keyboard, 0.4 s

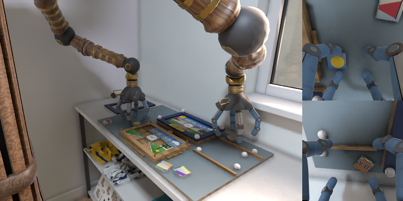R 373 421 859, 9 99 -10, 19 8 98, 124, tips 0 -72 179, 72 0 178, 0 72 179, -72 0 179. L -97 449 1089, 0 100 0, -98 0 18, 74, tips 0 46 179, 47 0 179, 0 -48 179, -47 0 179. Base. Camera 488, 0 31 95, 100 0 0

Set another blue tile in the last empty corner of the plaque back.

L> d8 r19 s11 q18 x25 thumb 0 -12 0 index -13 0 0 middle 0 14 0 ring 14 0 1
